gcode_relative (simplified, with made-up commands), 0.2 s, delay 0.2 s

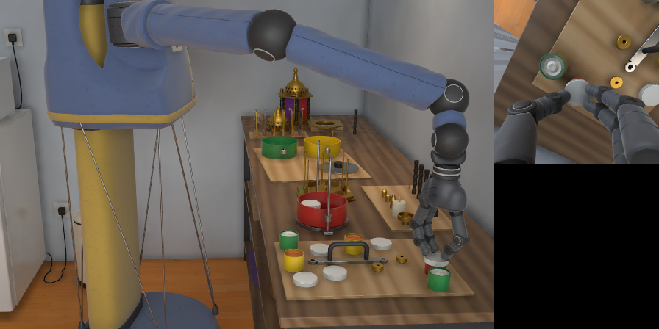R 953 -644 72, -1 1 -100, -70 72 1, 22, tips 0 -22 175, 15 23 177, -15 22 177. Base. Camera 753 -2024 677, -17 94 -29, 98 18 0

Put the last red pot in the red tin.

G91 G1 X-0.4 Y0.3 Z0.7 A0.0 B0.0 C0.0 S44.4
M100 (thumb) 0.0 -13.3 2.0
M100 (index) 0.0 12.8 0.7
M100 (middle) 0.0 12.6 1.7
